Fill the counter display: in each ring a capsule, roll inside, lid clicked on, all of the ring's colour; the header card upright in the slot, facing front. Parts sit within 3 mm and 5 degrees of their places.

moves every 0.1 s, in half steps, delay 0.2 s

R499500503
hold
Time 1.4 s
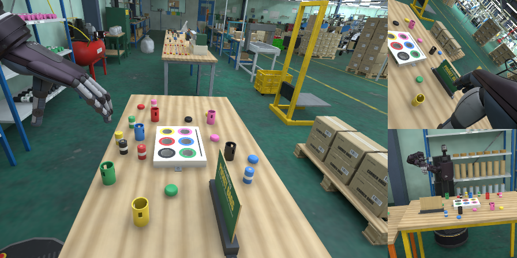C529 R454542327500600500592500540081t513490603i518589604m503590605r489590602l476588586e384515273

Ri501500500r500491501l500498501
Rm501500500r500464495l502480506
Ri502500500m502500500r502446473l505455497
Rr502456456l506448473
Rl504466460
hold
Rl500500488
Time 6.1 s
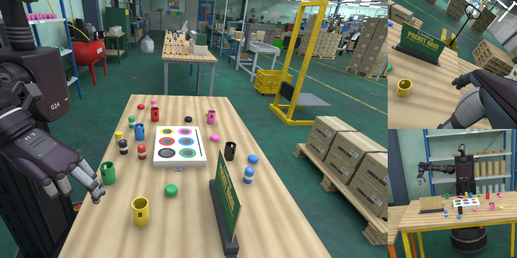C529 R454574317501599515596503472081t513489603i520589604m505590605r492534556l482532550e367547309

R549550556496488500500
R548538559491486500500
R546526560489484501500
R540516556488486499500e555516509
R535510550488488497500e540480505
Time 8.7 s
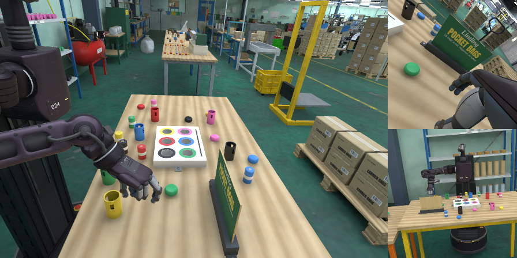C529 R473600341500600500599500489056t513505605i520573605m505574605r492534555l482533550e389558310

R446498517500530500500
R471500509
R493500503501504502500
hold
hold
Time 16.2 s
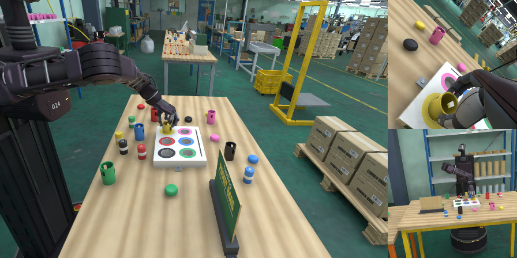C529 R480606445500600500600500509035t513514605i520562605m505561605r492535547l482535543e446534381

R497498499498498501500t500497500i500503500m500503500
R493472499498494501500t500495500i500505500m500505500
R485448496500488500500t500494500i500507500m500509500r500500501l500500502
R461456488500468500500t499497500i500505500m500506500r500499505l500499503
R438482481500448500500t499500500i500502500r500500504l501498505e482476438
R427496477500438500500r500499502l500499503
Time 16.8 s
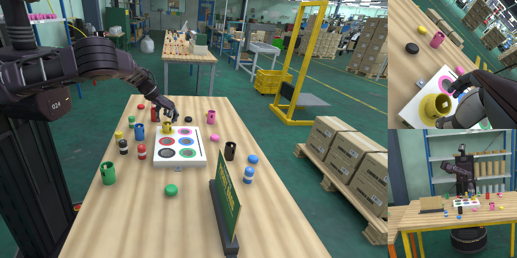C529 R476599443500600500598500521048t513508605i520569605m505569605r492535549l482535544e444529376

R424500476500434500500r500498503l500500502
R426500475501436502500r500498503l500500501
R424502476501436502500l500500501e475492439
R424502476500436500500r500501502l501499502
R425502478498434501500
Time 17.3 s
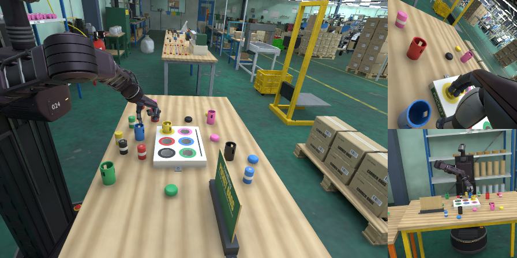C529 R457599436500600500571500571047t512509605i520569605m505569605r492533554l482533548e438527358

R425504478499434503500
R428508479499436503500
R434514478500442500500
R445518482500452500500e490490494
R467514491501472502500e496500497
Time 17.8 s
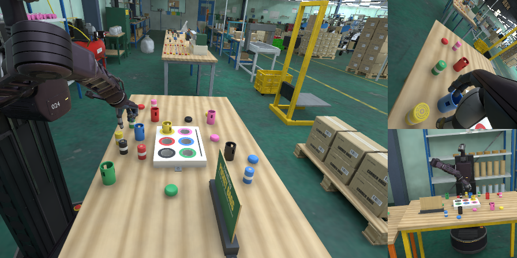C529 R438600430501600500521500598047t512509605i520569605m505569605r492534555l482533550e432521351

R486506498
R496502502498498501500
R499500503
hold
hold
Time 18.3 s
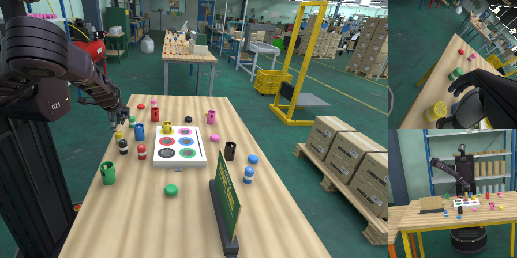C529 R434602429500600500508500600047t512509605i520569605m505569605r492534555l482533550e432521351

hold
hold
hold
R497502504
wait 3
R501516502t500505500i500495500m500495500
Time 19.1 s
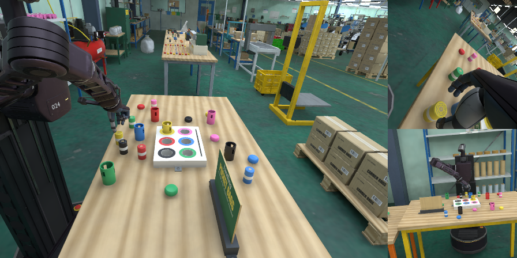C529 R434602429500600500508500600047t512509605i520569605m505569605r492534555l482533550e432521351

R501534502
R501536502i500495500m500495500
R499528503t500504500i500495500m500495500
R499516503t500504500i500495500m500495500
Rt500504500i500495500m500495500
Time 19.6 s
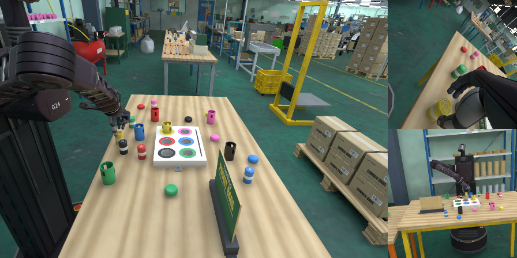C529 R434608429500600500508500600038t513514605i520564605m505564605r492534555l482533550e435529350

Rt500505500i500494500m500494500
Rt500505500i500494500m500495500
Rt500505500i500494500m500494500
R499496503t500503499i499498499m500498499
R506474504t501510497i499496498m500497498r500500499l500500499
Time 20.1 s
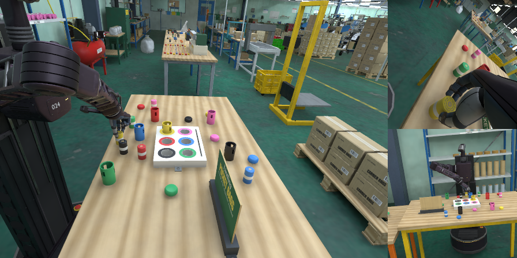C529 R434610429500600500508500600026t513519605i521557606m505557606r492534555l482533550e435530350

R515446508t501516496i499494498m500495497r500500497l500500498e481452502
R531420514t501517495i499493498m500493497e478464491
R543410517t501516496l501500498e482484484
R552428522t501515496i499492498r500500498l501500498e496498497
R564452527r500500498e512512512
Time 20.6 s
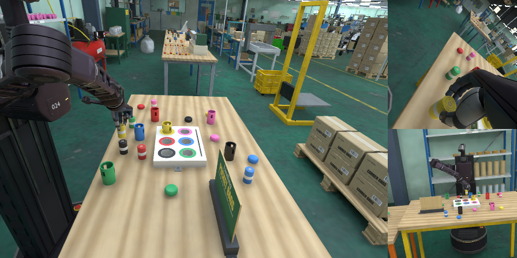C529 R439597431500600500508500600023t513521604i520556605m505556605r492534553l482533548e431523349

R581476535r500500498l500500498e529526528
R596488539e538538537
R606494541i498492498r499500498l500500498e541540549
R603498540e538538557
R596506539e535540561
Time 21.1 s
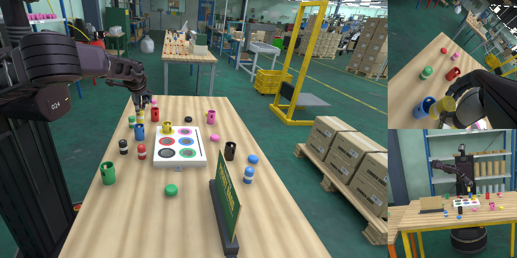C529 R460588438499600500508500600023t513520604i521556605m505556605r492534550l483533545e439530356

R582514534r500501498l500501499e528538555
R550514521
R518506509
hold
hold
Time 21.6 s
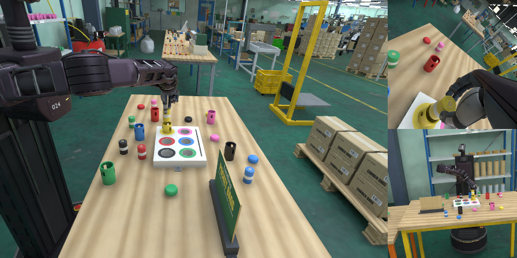C529 R480590446499600500508500600023t513520604i520556605m505556605r492534548l482534544e445537367

R496508500
R496516500
R496524500
R498530501
R498546501
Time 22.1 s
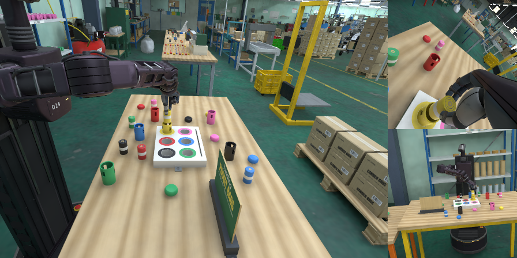C529 R479592445500600500508500600023t513520604i520556605m505556605r492534548l482534543e445538367

R499556503
R499540503
hold
hold
hold
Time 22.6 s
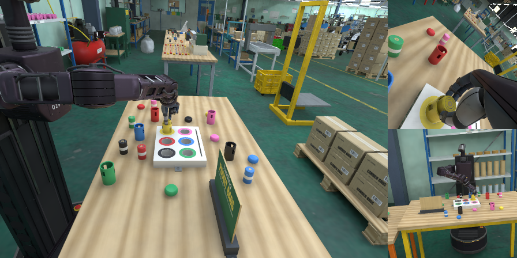C529 R479602445500600500508500600023t513520604i520556605m505556605r492534548l482534543e446544367

R498500501
Rt501511497i499494498m500495498r500501500l500501500
Rt500504499i500498499m500498499
R498502501t500499500i500501500m500501500r500499500l500499500
Rt500497500i500503500m500503500r500499500l500499500
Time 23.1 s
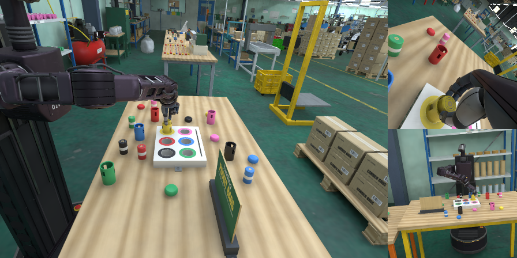C529 R479602445500600500508500600024t513520604i520556605m505556605r492535548l482534543e446544367

R496498502t500496500i500505500m500505500
R482476500t500484500i500518500m500518500r500500503l500500503e494476492
R460456495t500487500i500517500m500518500r500499503e486454480
R425466487t500491500i500511500m500511500r500500506l500501504e478448464
R398494482m500502500l501500503e475450461
